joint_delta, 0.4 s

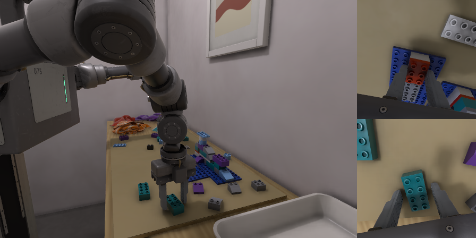R joints 106 19 -127 104 -56 7 -120, 507 -177 33, 0 0 -100, 92 39 0, 50. L joints 100 32 -114 108 -58 2 95, 519 181 53, 7 -20 -98, 94 34 0, 31. Torso joints 658. Base. Camera 486 -653 361, 7 98 -20, 100 -7 -1

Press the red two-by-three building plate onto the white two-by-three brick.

R499499500499500500501460 L500500500499500500499519 B500500500
